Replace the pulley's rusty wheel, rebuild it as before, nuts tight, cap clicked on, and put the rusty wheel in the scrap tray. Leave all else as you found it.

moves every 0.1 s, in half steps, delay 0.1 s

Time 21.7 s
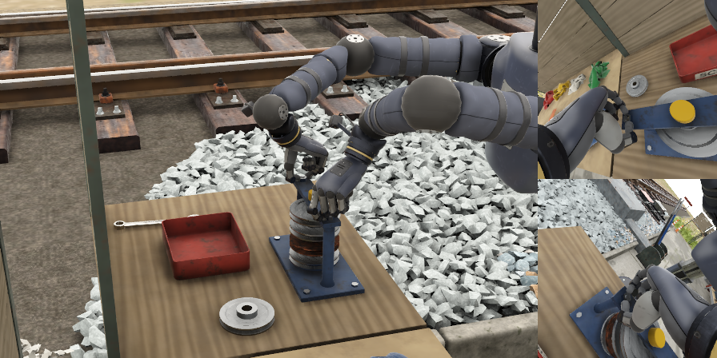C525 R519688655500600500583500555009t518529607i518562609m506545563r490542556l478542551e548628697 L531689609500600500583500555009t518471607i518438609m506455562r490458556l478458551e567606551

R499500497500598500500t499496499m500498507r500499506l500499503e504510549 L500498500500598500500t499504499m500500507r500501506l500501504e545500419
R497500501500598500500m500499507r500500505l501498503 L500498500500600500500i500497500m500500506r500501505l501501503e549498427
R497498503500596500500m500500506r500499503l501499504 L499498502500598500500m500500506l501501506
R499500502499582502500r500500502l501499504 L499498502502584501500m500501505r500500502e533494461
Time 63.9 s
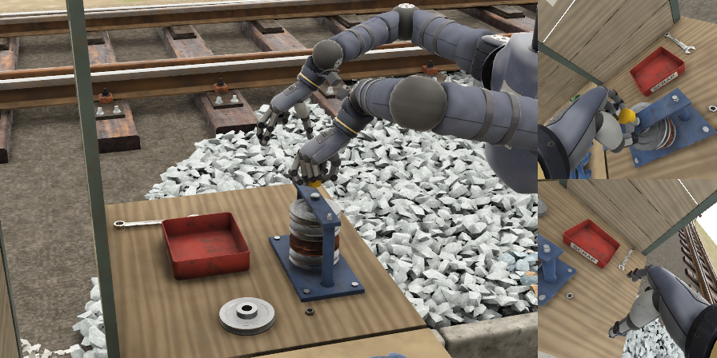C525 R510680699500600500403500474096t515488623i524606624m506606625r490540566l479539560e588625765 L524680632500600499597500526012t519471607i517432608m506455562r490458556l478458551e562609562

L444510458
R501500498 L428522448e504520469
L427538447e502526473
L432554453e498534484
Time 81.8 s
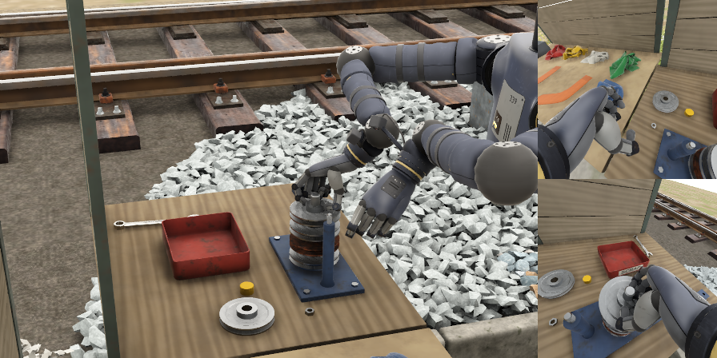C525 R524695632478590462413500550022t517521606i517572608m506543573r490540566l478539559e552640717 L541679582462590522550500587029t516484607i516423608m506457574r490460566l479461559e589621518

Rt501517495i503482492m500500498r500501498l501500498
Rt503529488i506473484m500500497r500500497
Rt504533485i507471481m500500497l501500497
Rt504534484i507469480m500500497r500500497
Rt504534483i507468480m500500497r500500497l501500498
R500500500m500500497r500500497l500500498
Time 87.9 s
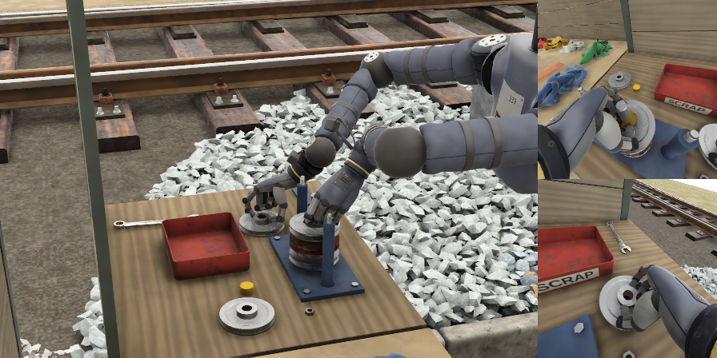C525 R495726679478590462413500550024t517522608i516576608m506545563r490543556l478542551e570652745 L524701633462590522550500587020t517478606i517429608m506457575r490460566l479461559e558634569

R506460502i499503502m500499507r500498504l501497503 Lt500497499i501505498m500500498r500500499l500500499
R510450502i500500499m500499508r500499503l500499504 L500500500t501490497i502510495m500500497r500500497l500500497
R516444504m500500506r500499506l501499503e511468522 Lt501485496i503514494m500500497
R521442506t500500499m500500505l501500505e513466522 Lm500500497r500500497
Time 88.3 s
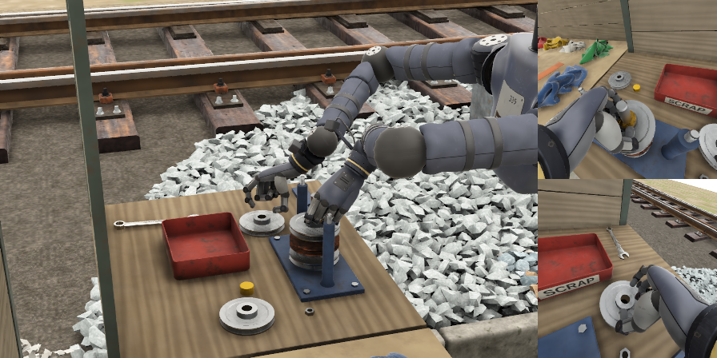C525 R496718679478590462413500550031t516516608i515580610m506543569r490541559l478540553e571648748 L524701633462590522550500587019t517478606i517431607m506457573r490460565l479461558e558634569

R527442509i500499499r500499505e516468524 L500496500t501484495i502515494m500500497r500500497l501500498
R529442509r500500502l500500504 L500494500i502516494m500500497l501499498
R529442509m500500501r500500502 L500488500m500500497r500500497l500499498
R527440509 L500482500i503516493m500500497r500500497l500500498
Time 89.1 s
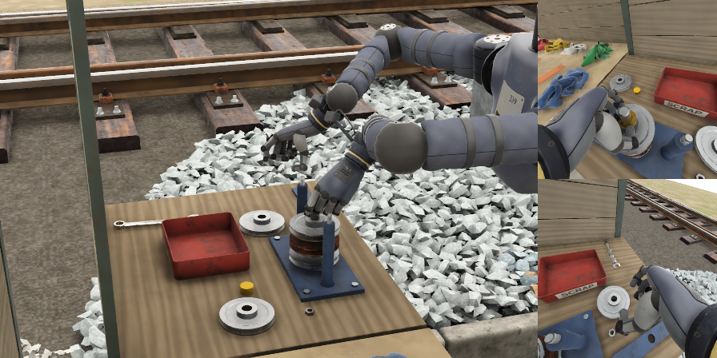C525 R508692683478590462413500550030t516516607i516578607m506543574r490540566l478539560e579636758 L524695633462590522550500587018t517477607i517431608m506456566r491460558l479460553e558631569

R525448508 L500456500m500499498r499499499l500499499e501472496
R519456507 L500460500
R511474504 L500472500
R506490500 L500486500r500498499
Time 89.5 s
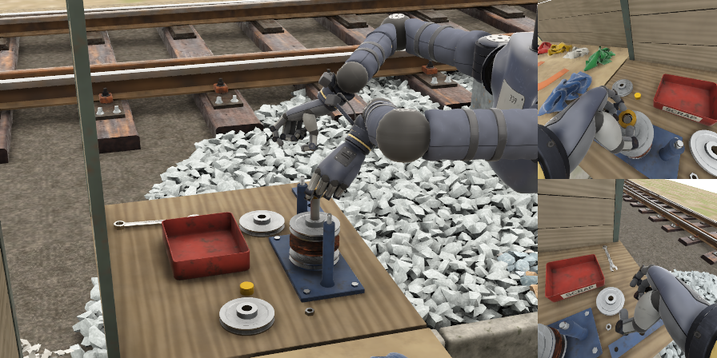C525 R513680685478590462413500550030t516516607i516578607m506543574r490540566l478539560e584630762 L524685633462590522550500587019t517477607i517431608m506456563r490458556l478458551e558625567

hold
hold
hold
hold
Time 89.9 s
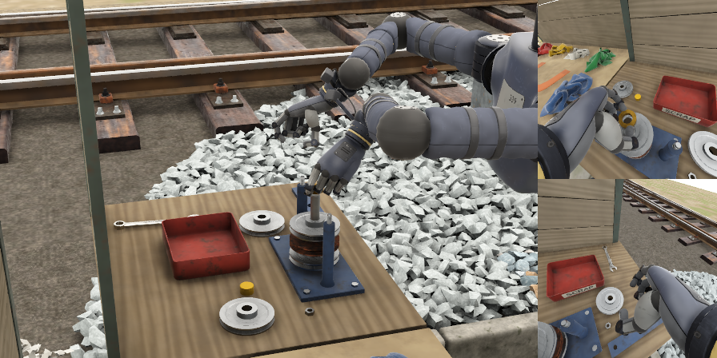C525 R514679685478590462413500550030t516516607i516578607m506543574r490540566l478539560e584630762 L524684633462590522550500587019t517477607i517431608m506455563r490457556l478458551e558624567

hold
hold
R497500501 L500502500
hold
L500500500
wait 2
L508492469500504500500
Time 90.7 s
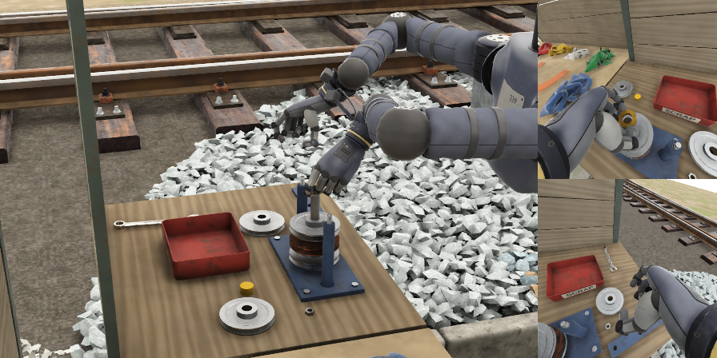C525 R513679685478590462413500550030t516516607i516578607m506543574r490540566l478539560e584630762 L524684633462590522550500587019t517477607i517431608m506455563r490457556l478458551e558624568

R502500494 L517486436500510500500
R507500466 L522484412500514500500e531478402
R513498434 L524484404500516500500e543474388
R517500414 L524486402500516500500e554480386
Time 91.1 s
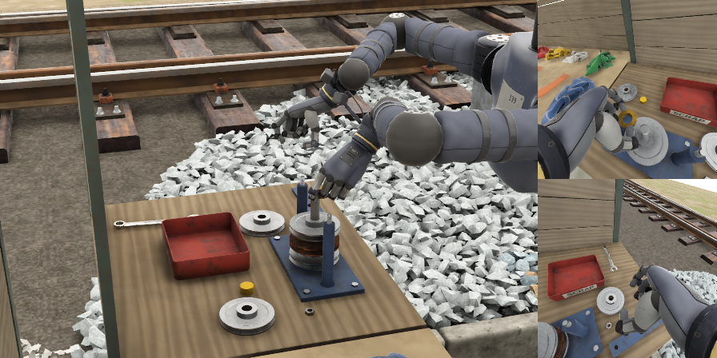C525 R514680682478590462413500550030t516516607i516578607m506543574r490540566l478539560e582631760 L527682622463590524556500583019t517477607i517431608m506455563r490457556l478458551e562622554

R519502404 L523496406500516500500e564492388
R519502400 L519532426501518498500e558516409
R519500400 L513572447501518498500e543536435
R519502400 L509594463500516500500e529548460
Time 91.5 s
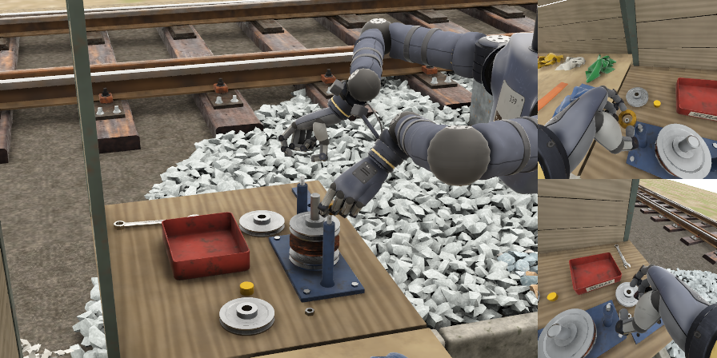C525 R519680659478590462413500550030t516516607i516578607m506543574r490540566l478539560e563631742 L532685601468590530567500574019t517477607i517431608m506455563r490457556l478458551e577623528

R518504402 L506598468500516500500e527548466
R518508406 L507596471500516500500
R518514412 L508594469500516500500e536568469
R513540441 L507592471499516502500e535562471
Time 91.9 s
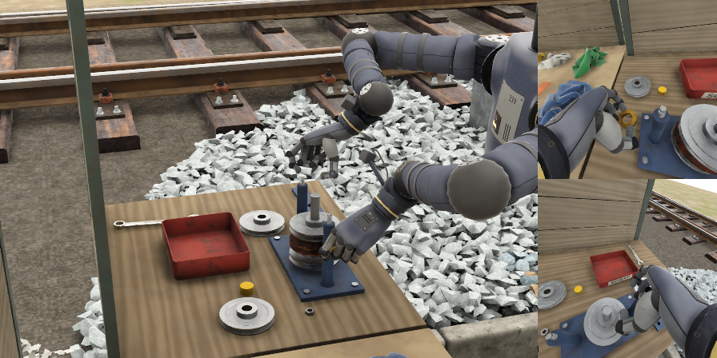C525 R522681640478590462413500550030t516516607i516578607m506543574r490540566l478539560e555632726 L534704595471590533575499566019t517477607i517431608m506455563r490457556l478458551e581632523

R506564474 L506586474499514502500e532556479
R501576496 L504574484500508500500e527554487
R500574504 L503560493500504500500
R501562503e503530497 L501546496
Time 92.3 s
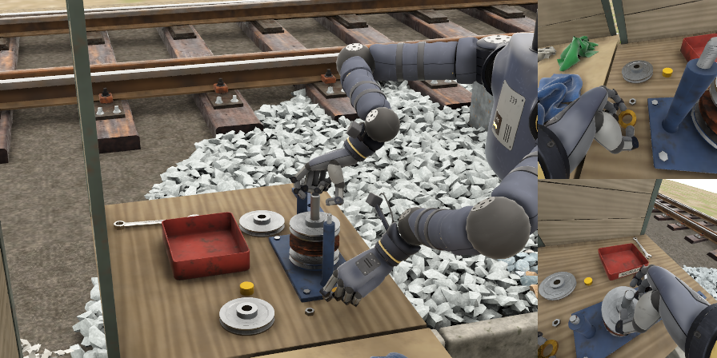C525 R524693632478590462413500550030t516516607i516578607m506543574r490540566l478539560e552640717 L535723590475590536581500558019t517477607i517431608m506455563r490457556l478458551e589645518

R503548499 L501534498
R501528498 L500518500
R500510500
L502502501
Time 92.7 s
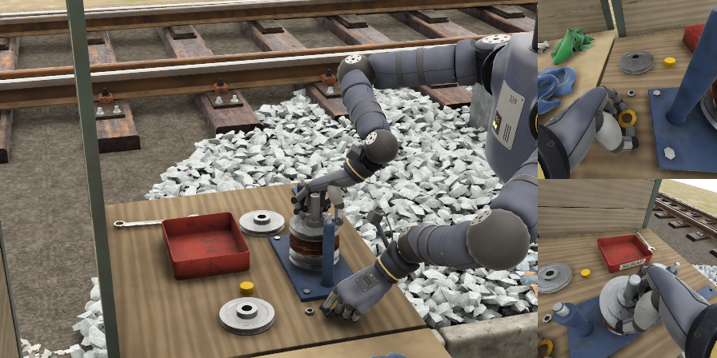C525 R524704632478590462413500550030t516516607i516578607m506543574r490540566l478539560e553645716 L535730589475590536582500558019t517477607i517431608m506455563r490457556l478458551e589650519

R499504502
L500502500
hold
Rt500503499i501496500 Lt501488495i502512495
Rt500505499i501495500 Lt500496499i501504499
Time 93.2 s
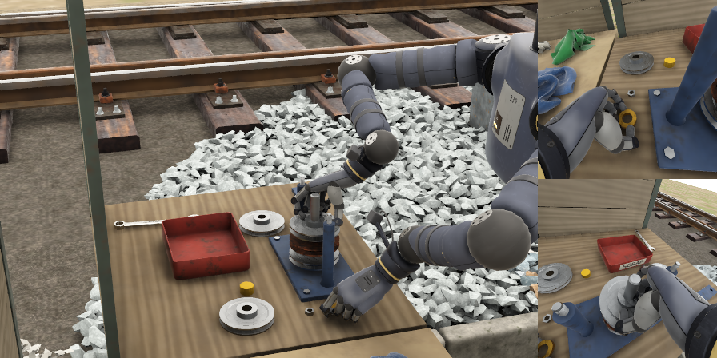C525 R524704632478590462413500550029t517516607i516578607m506543574r490540566l478539560e553646716 L535730589475590536582500558019t518477607i517431608m506455563r490457556l478458551e589650519

R499502502500502500500 Lt500501500i500499500
R500502500t500504500i500495500 Lt499502500i499498500
Ri499500500 Lt499504500i499497500
Rt500504499i500495498 Lt498505500i500496500
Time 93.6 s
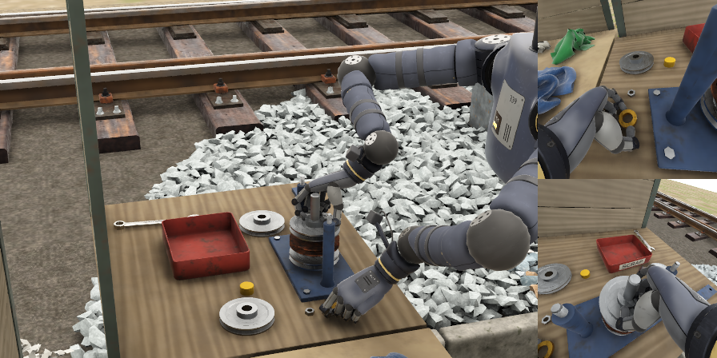C525 R524704632478590462414500550023t516520606i517573608m506543573r490540566l478539560e553646716 L535731589475590536582500558021t517479607i517430608m506455563r490457556l478458551e589650519

Rt501517495i503482492m500500498r500500498l501500498 L500496500t498507501i499491500m500501505r500502504l501502503
Rt503528488i506472484m500500497r500500497 L500486500t498506501i499491500m500502507l500501503
Rt504532486i507470482m500500497l501500497 L500476500t499503500i499496500m500501509r500502507l500502505
Rt504533485i507469481m500500497r500500497 L500464500t500499499r500500504l500501503
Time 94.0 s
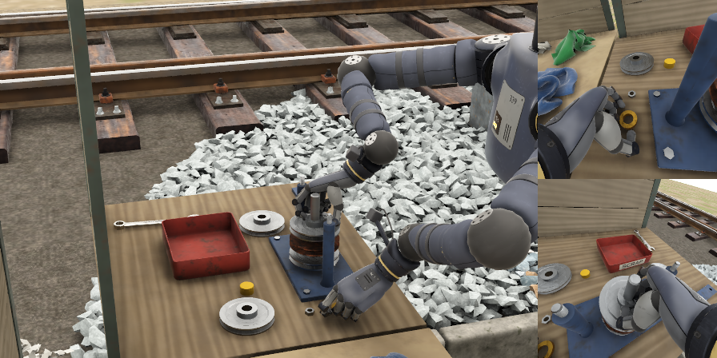C525 R524704632478590462414500550021t517522606i517573607m506543571r490540564l479539558e553646716 L536729589475590536582500558032t515486608i516421608m506457568r490459559l478459554e589649519

Rt504533483i507468480m500500497r500500497l501500498 L501456498500496500500t501498499i500502500m500499504r500500504e501474492
R500498500m500500497l501500498 L504450495500492500500l500500502e500472494
R497494501500500500500m500500497r500500497l500500498 L505446493500488500500r500500502e504474491
R497486501t503530484i506468481m500500497l500500498 L507444494500486500500m500500501r500500502e502478494
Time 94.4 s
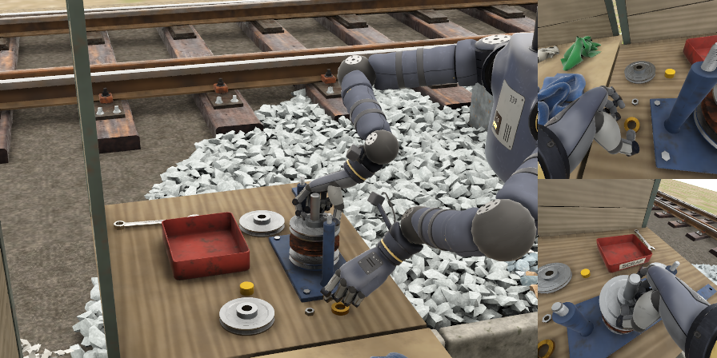C525 R524704632479590462413501550020t517523607i517574607m506544567r490540560l479540555e553646716 L536717588472590534578500562029t516484607i516422608m506456574r490459564l478460558e590643517

R498478499t502526487i505471485m500500497r500501497l500500498 L509442493500484500500l501500501e500474496
R498466499t503528486i506470484m500500497r500501497l500501498 L510442491500482500500r500501501l501500501
R498454499t504531483i505468480m500501498l500501498 L510442491500482500500
R500450500t505532481i506467478r500501498 L509442493500484500500l500501501
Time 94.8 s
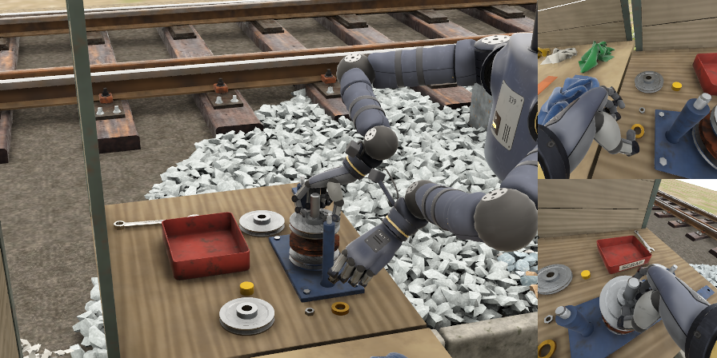C525 R524700632479590462413501550020t515523608i517573608m506544564r490541557l479540552e553644716 L538706586469590531571500571029t516484607i516423608m506457574r490459566l479460559e590639516

R500452500t505532481m500501499l500501499e497468503 L509442493500484500500
R499454502r499502499 L510442491500484500500
R499454502l500501499 L509442493500484500500
R499454502e500486504 L509444493498484499500e491472505
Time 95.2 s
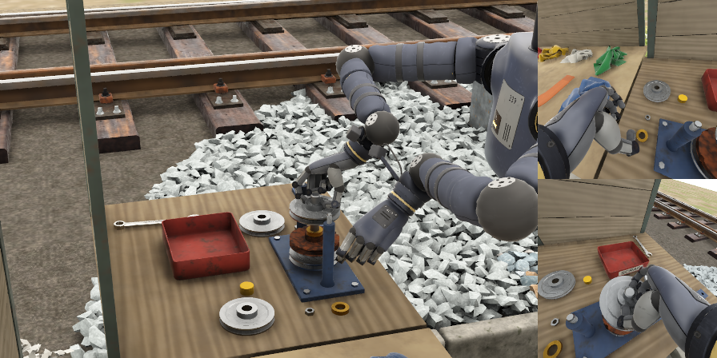C525 R524692632478590462413501550021t516523608i517574608m506545563r490542556l478541551e552639717 L539693584465590527561500579029t516484607i516423608m506457574r490460566l478461560e590634515

R499454502e499474504 L509444493498484499500e490472504
R499456502e499478504 L507450494500486500500e494476504
R500456500e499474502 L507460494500488500500e497478503
R499460502 L503476497500492500500e496488505
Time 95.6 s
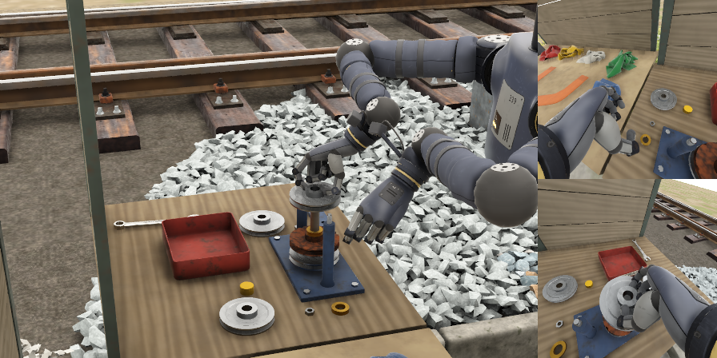C525 R524684632479590462413501550021t516524608i517574608m506545562r490543556l478542551e552636717 L541682582463590523552500585029t516484607i516423608m506457574r490460566l478461560e589629516

R501474503 L503490499
R501488503
R502492501 L502496501
hold
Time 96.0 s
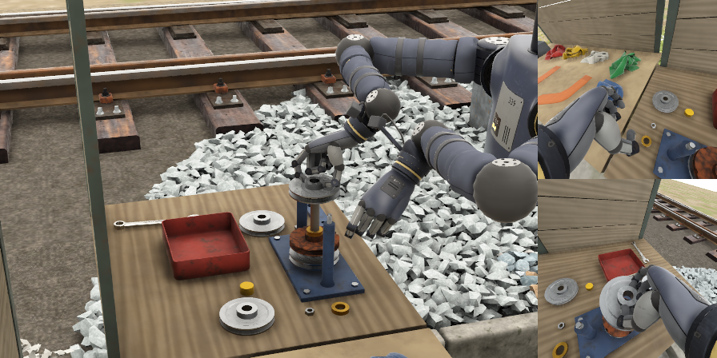C525 R524681632478590462414500550021t516524608i517574608m506545562r490543556l478542551e552633718 L541680582462590522550500587029t516484607i516423608m506457574r490460566l478461560e589627517

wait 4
R504494501
hold
R504492501
hold
hold
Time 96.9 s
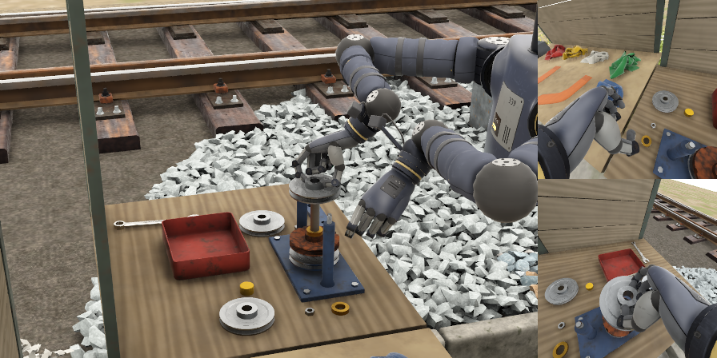C525 R524680632478590462413500550021t516524608i517574608m506545562r490543556l478542551e552633718 L541679582462590522550500587029t516484607i516423608m506457574r490460566l478461560e589627517

R492486536
R482480572e528484574 L502500505
R476476598e540480594 L492498536
R475476606e553484599 L480498572
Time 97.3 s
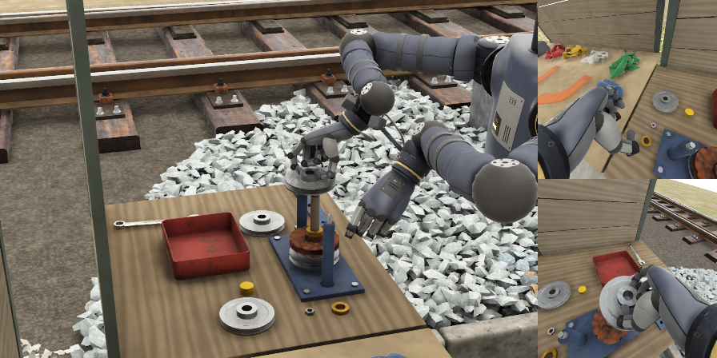C525 R521678642478590462413500550021t516524608i517574608m506545562r490543556l478542551e555632726 L541680583462590522550500587029t516484607i516423608m506457574r490460566l478461560e589627517

R470480611e562492598 L471500594
R469486608e566494589 L468502601
R472502603e567502581 L467502603
R475520600502500501500e566506567 L469500604
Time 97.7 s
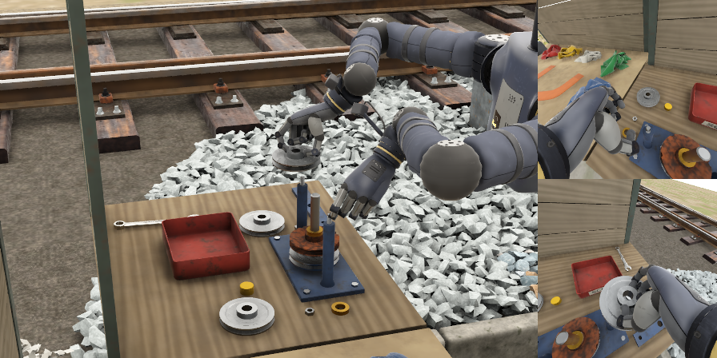C525 R513677668478590462413501550021t516524608i517574608m506545562r490543556l478542551e571630751 L533680606462590522550500587029t516484607i516423608m506457574r490460566l478461560e568627540

R478544592e560514554 L469498604
R477560584e552520542 L468502601
R481572574e543522532 L471520588
R482576571 L479538569
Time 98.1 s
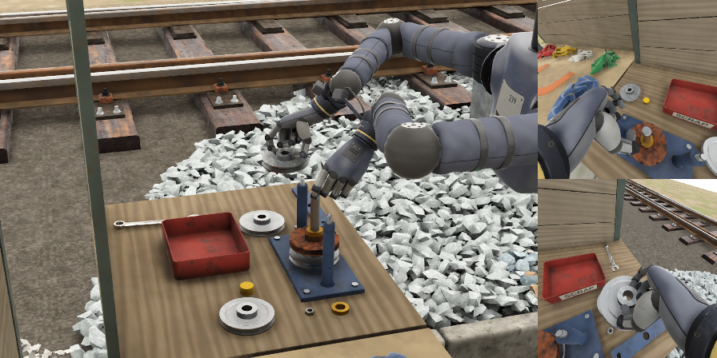C525 R508691687478590462413500550021t516524608i517574608m506545562r490543556l478542551e582635761 L525682628462590521550500587029t516484607i516423608m506457574r490460566l478461560e559629562

R484578567 L490558537
R484576567 L498574510502500501500
R485574565 L501582496e502542505
R484574561 L503582497e503540508
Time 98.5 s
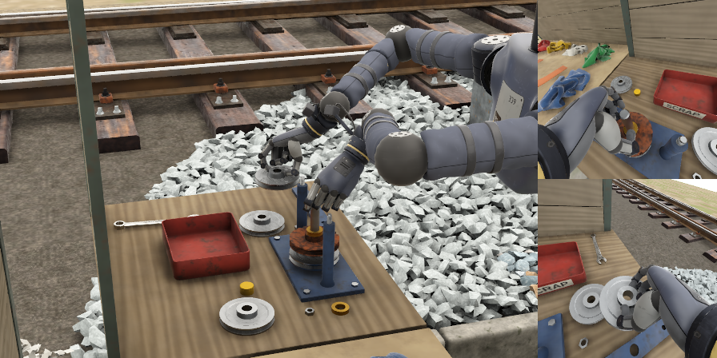C525 R503709702478590462413500550021t516524608i517574608m506545562r490543556l478542551e588640764 L524697633462590522550500587029t516484607i516423608m506457574r490460566l478461560e558639568

R488570547500500500500 L503570499e504538506
R494560530 L503554499e504532506
R498544510 L501530498e502518505
R502530501 L501512496
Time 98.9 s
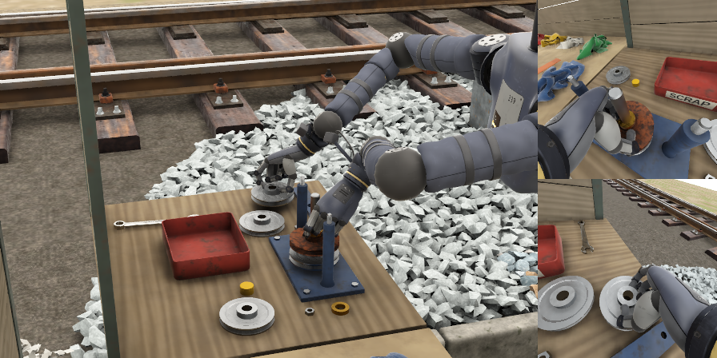C525 R501724710479590462413501550021t516524608i517574608m506545562r490543556l478542551e588645763 L524709633462590522550500587029t516484607i516423608m506456574r490460566l478461560e559645569

R501514498
hold
R503496499
hold
hold
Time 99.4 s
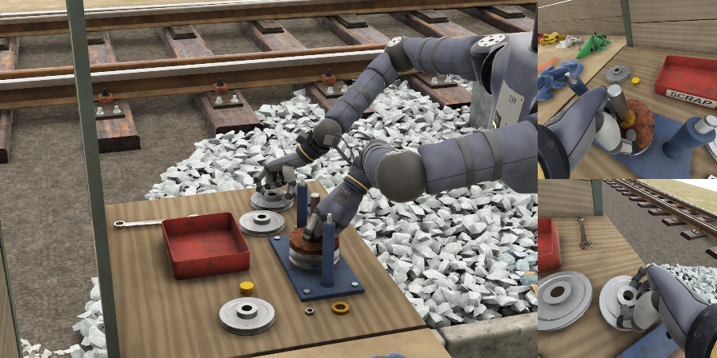C525 R501726710478590462413500550020t517524608i517574608m506545562r490543556l478542551e587646762 L524710633462590522550500587029t516484607i516423608m506457574r490460566l478461560e559645569

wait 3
L501498498
Rt504531480i507466479
hold
hold
R500500500t502518492i503480492 Lt501495500i501505500
Rt500499500i500499500
Rt500499500i500502500 Li500505500
